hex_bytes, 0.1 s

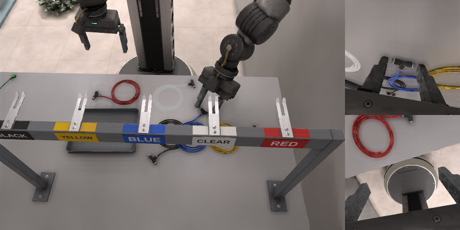R -221 583 637, 0 100 0, -99 0 13, 110. L 84 697 475, -38 84 -38, 71 0 -70, 46. Camera 714, -2 84 55, 100 3 0

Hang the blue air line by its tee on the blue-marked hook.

8008008008008008000007FE8018077F87FB807953
